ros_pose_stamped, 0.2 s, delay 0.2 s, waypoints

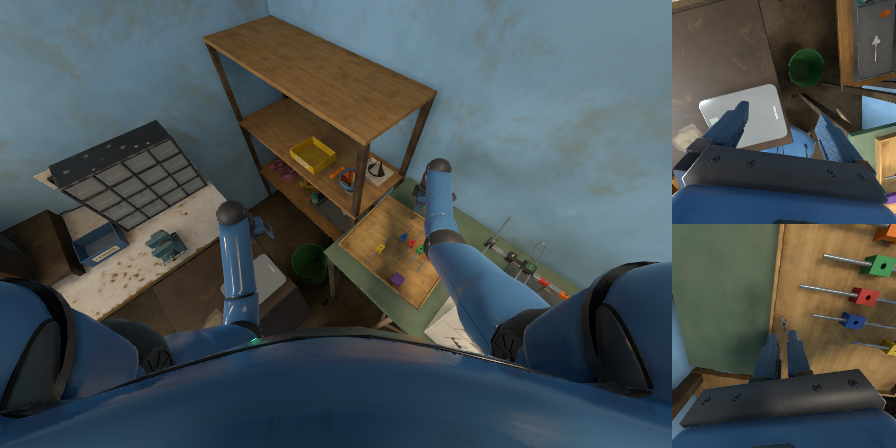R 631 -360 86, 0 0 -100, -91 41 0, 15. L 477 273 136, 17 2 -98, 32 -95 3, 94. Base. Camera 98 -2 860, 51 -1 -86, -3 -100 0
right_pose: {position: {x: 0.6309, y: -0.3600, z: 0.0856}, orientation: {x: 0.543, y: -0.840, z: 0.001, w: 0.001}}
right_gripper: {position: 0.0148}
left_pose: {position: {x: 0.4767, y: 0.2733, z: 0.1358}, orientation: {x: 0.982, y: 0.165, z: 0.088, w: 0.003}}
left_gripper: {position: 0.0940}
base: {forward: 0.0000, left: 0.0000, turn_left: 0.000}

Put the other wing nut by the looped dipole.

right_pose: {position: {x: 0.6311, y: -0.3600, z: 0.0772}, orientation: {x: 0.543, y: -0.840, z: 0.001, w: 0.001}}
left_pose: {position: {x: 0.4769, y: 0.2732, z: 0.1274}, orientation: {x: 0.982, y: 0.165, z: 0.088, w: 0.003}}
